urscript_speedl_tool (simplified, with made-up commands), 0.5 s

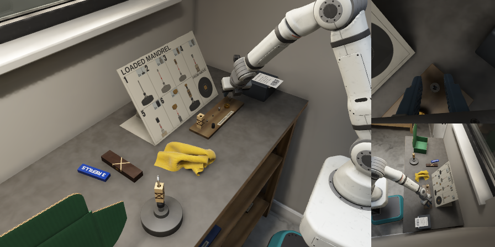R 186 700 1054, -10 83 56, 98 0 17, 30. Camera 752, 0 63 77, 100 0 0

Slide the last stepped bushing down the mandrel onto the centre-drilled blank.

speedl(in_tool([-0.011, 0.001, 0.016, 0.00, 0.00, 0.00]), a=5)
rq_move(186)
